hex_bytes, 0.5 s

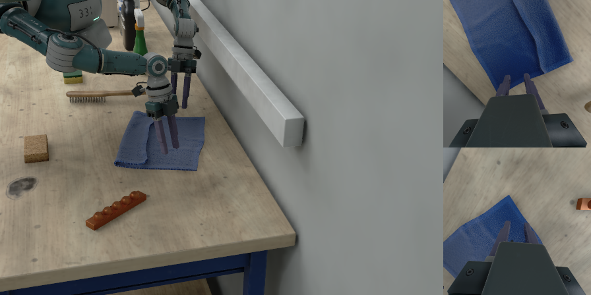R -117 788 1420, 17 98 -10, -67 4 -74, 30. L -111 787 1692, -7 95 -30, -91 6 40, 30. Camera 848, 1 48 87, 100 -3 0

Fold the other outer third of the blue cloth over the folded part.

8A877184F86D8F5632A0278E71480196E8563B5A0E
